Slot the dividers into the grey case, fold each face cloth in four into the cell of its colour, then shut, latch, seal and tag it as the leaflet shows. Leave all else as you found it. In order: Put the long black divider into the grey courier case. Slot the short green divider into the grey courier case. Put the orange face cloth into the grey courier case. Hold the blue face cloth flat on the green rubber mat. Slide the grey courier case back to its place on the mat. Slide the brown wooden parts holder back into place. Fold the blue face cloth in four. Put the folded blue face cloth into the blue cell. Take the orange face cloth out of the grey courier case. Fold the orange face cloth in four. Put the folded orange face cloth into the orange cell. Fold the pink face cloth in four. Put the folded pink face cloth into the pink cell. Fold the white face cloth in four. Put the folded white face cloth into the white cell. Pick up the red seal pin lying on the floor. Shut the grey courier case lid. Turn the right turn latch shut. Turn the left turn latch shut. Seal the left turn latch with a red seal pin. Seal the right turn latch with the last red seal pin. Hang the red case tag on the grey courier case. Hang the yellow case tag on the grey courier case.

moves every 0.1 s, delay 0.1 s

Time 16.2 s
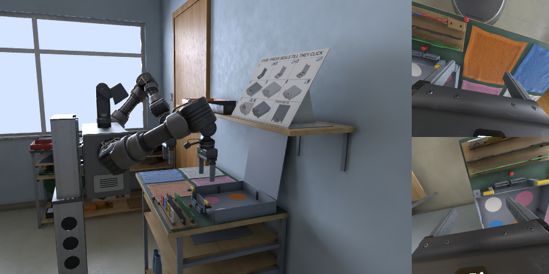C510 R502598562500600500460500592110e495524502 L450601641500600500461500592110e415498685

hold
B500500497
B500500490
B500500479
B500500469
R500500498 B500500460
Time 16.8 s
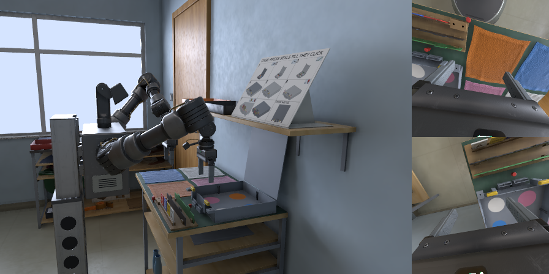C510 R501598557500600500464500593110e493524498 L452601638500600500464500593110e418498683

B500500451
L500500499 B500500443
R499500499 B500500435
B500500430
L500499499 B500500425
